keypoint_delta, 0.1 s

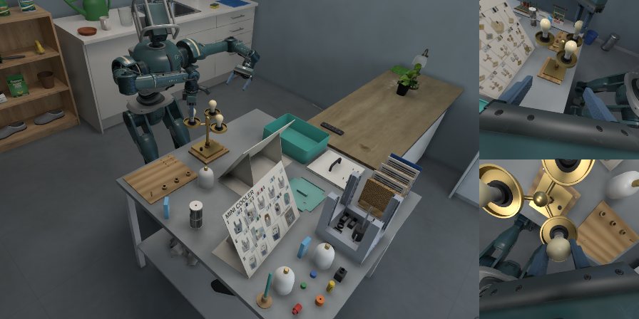R -179 924 1490, -2 100 0, 10 1 -99, 40. L 47 883 1743, -44 57 -69, -84 0 53, 99. Base. Camera 1193, 5 63 77, 100 -8 0

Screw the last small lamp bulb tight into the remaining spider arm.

R502501499525500487475500513 L501500500 B500500500
